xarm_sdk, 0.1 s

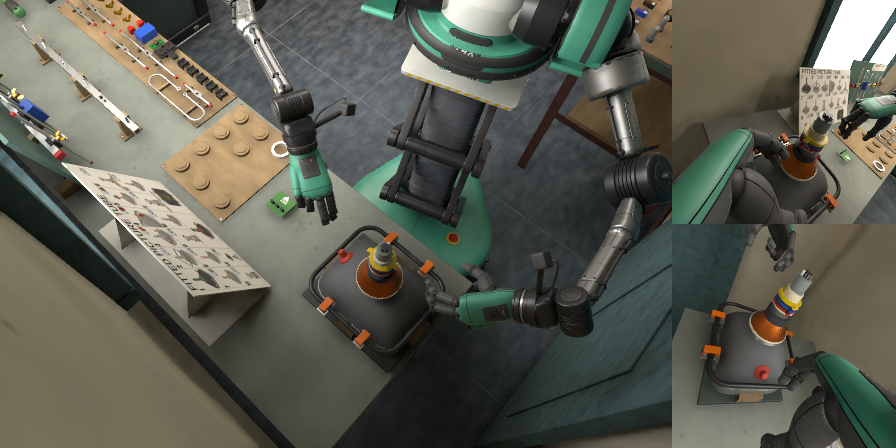R 472 -155 201, -1 4 -100, 75 66 2, 60, tips 15 9 125, 24 85 126, 6 84 125, -10 41 66, -22 39 59. L 544 140 256, -51 -60 -61, -80 59 9, 61, tips 15 -9 124, 23 -85 126, 7 -84 125, -10 -40 66, -22 -39 60. Base. Camera 932 95 1152, -40 -19 -90, -42 91 0
right.set_servo_cartesian([472.0, -155.0, 201.4, 178.9, -2.4, 131.4])
right.set_gripper_position(535)
right.move_thumb(15.3, 8.8, 124.9)
right.move_index(23.9, 84.6, 125.8)
right.move_middle(6.1, 84.0, 125.0)
right.move_ring(-9.7, 40.7, 66.0)
right.move_little(-21.5, 39.4, 59.5)
left.set_servo_cartesian([544.2, 139.9, 255.7, 171.9, -51.9, -120.2])
left.set_gripper_position(536)
left.move_thumb(15.0, -9.1, 124.4)
left.move_index(23.5, -84.9, 125.6)
left.move_middle(6.5, -84.4, 125.4)
left.move_ring(-9.9, -40.4, 66.2)
left.move_little(-21.5, -39.3, 59.6)
base.move(0.0, 0.0, 0.0)

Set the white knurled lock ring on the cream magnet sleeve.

right.set_servo_cartesian([442.6, -192.9, 172.0, 179.4, -1.9, 137.4])
right.set_gripper_position(539)
right.move_thumb(15.3, 8.4, 124.8)
right.move_index(23.9, 85.1, 125.8)
right.move_ring(-9.7, 40.7, 66.1)
right.move_little(-21.2, 39.5, 58.9)
left.set_servo_cartesian([552.2, 126.6, 253.5, 168.9, -56.6, -117.3])
left.set_gripper_position(538)
left.move_thumb(15.2, -8.8, 124.4)
left.move_middle(6.6, -84.6, 125.4)
left.move_ring(-9.7, -40.4, 66.8)
left.move_little(-21.4, -39.3, 59.6)
base.move(0.1, 0.1, 0.0)
